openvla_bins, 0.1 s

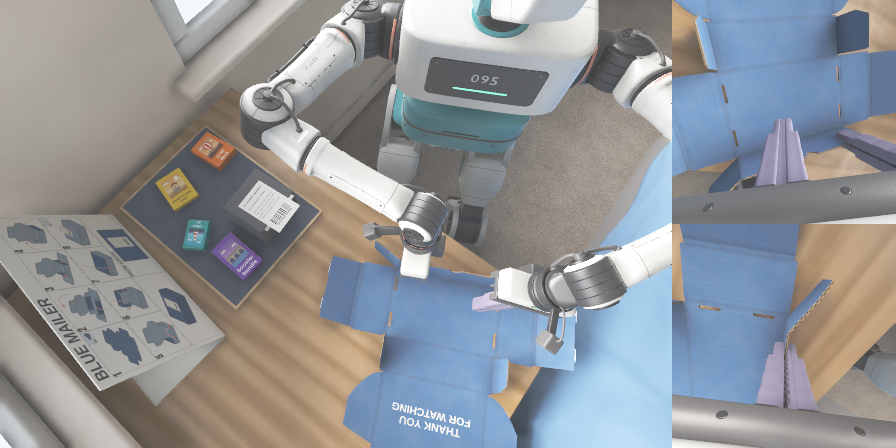R 168 87 899, 13 38 92, 21 -91 35, 2. L 277 154 818, -29 29 91, -93 -29 -21, 0. Base. Camera 932, -5 -36 -93

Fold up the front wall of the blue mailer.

128 128 128 128 128 128 1 142 117 129 126 137 125 0 128 128 128
